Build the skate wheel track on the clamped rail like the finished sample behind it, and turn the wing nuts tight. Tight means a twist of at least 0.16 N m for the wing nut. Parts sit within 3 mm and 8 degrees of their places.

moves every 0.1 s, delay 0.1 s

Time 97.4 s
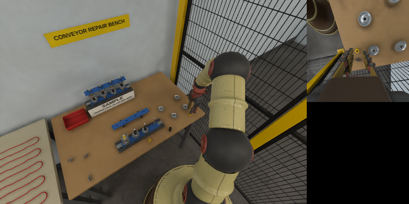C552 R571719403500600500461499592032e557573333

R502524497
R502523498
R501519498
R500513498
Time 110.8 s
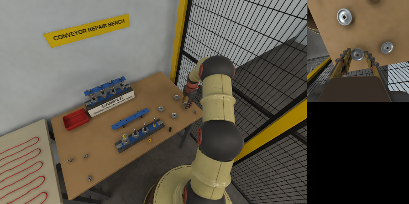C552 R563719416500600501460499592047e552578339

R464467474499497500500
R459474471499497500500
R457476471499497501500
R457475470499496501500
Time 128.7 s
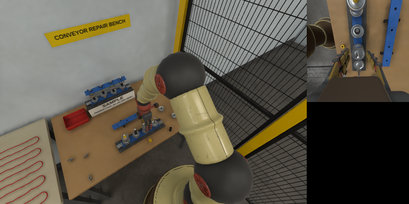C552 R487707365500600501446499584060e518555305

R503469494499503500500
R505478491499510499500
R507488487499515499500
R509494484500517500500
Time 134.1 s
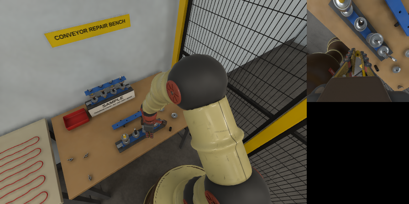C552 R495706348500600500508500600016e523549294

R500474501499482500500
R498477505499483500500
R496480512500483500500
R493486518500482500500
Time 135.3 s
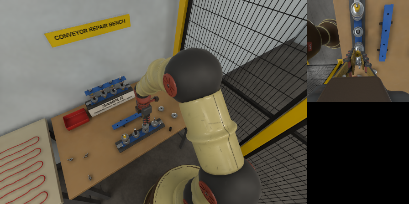C552 R487697366500600499446501584016e520551301

R501497498
hold
hold
hold
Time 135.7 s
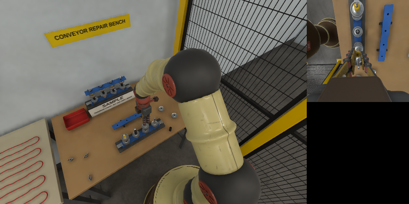C552 R487697366500600500445500584016e520551302

R501499501
hold
hold
hold
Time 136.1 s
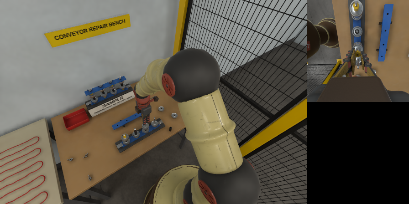C552 R487697366500600500445500584016e520551302

R501500499
R501502499
R501504500
R501505500
hold
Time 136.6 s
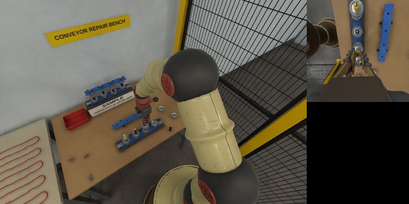C552 R487698366500600500445500584016e519552302

hold
hold
hold
hold
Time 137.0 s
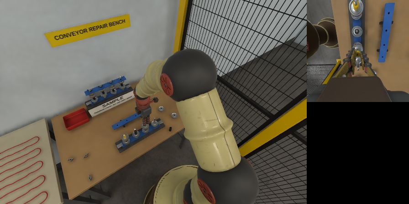C552 R487699366500600500445500584016e519552303

hold
R502498498
hold
hold
hold
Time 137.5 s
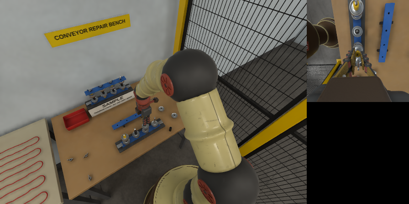C552 R487699366500600500445500584016e519552302

R501508499
R501517499
R501520499
R501516498
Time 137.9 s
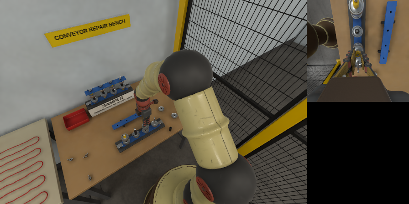C552 R487704366500600500445500584016e518554305

R501508498
hold
hold
R502501498500500500516
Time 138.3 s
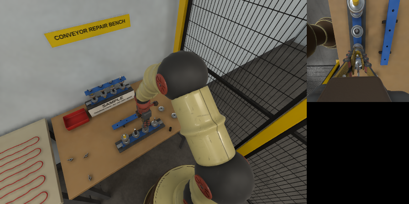C552 R487707366500600500445500584015e517556307

hold
hold
R501500499
hold
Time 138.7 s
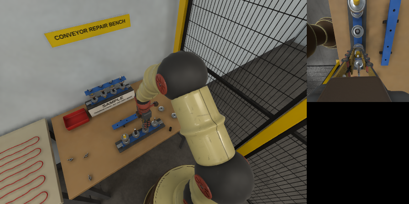C552 R487708365500600500445500584030e517556307

hold
R502491499
R502478499
R510470500
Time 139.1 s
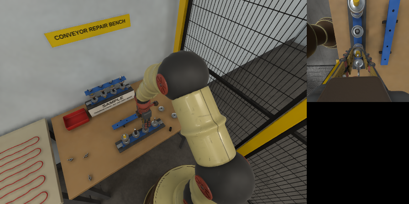C552 R487706365500600500445500584032e517556306

R525470502
R540480502
R549490504
R554497504
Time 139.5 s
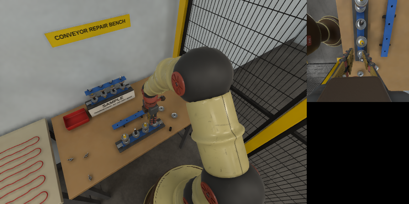C552 R499696367500600501445499584032e524550300

R554499505
R554502504
R553507503
R543518502500501499500
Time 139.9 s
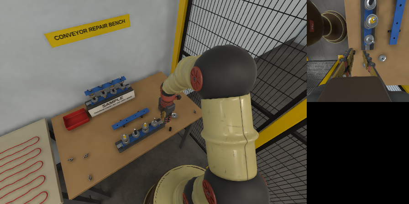C552 R524697369499600500445499584032e535549300

R525534501
R511541500500500499500
R503535500
R500521499
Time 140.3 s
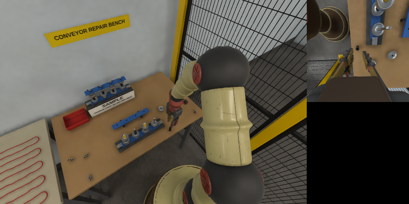C552 R531710369499600499446500584032e537554308

R500508498
hold
hold
hold
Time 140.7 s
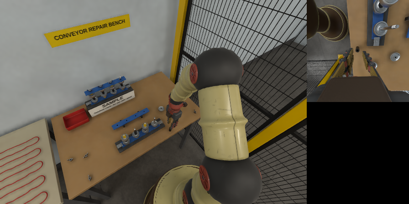C552 R531714369500600500446500584032e537557312

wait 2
R500499499
R500499499
hold
R500499500
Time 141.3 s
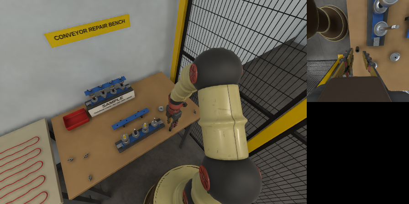C552 R531714369500600500446500584032e536557312

hold
R500500499
R501508498
R502517498
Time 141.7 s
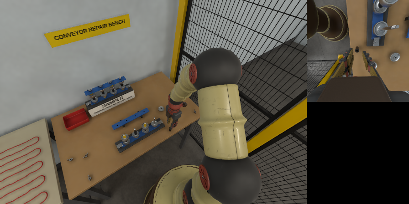C552 R531716369500600500446500584032e536558314

R502523499
R502524498
R501520498
R501513498
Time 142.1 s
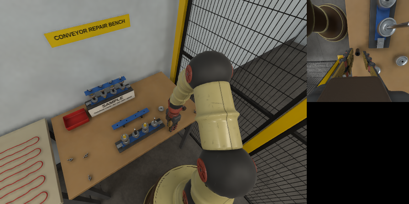C552 R531726369500600500446500584032e536564320

R500506499
hold
hold
hold
hold
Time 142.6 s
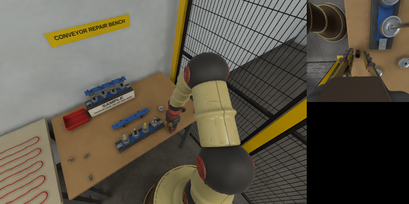C552 R531728369500600500446500584032e536566321

R501498499500500500477
hold
hold
R500499499
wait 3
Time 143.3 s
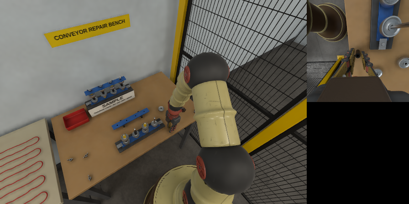C552 R531728369500600500446500584016e536566321

hold
hold
hold
R501496499
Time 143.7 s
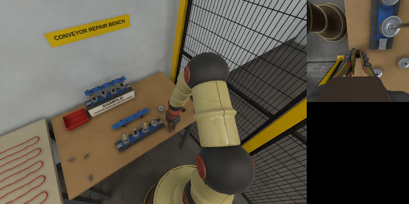C552 R531728369500600500446500584015e536566321

R500486499
R500473499
R500460499
R501451499
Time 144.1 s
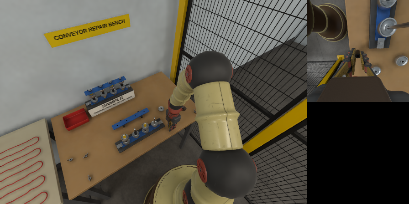C552 R531723368500600500446500584015e536562317

R500447500
R499448500
R492451502
R483457504
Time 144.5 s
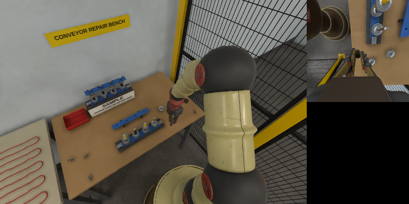C552 R531702369500600501446499584015e537550303

R468473508
R456490511
R451500511
R454502510
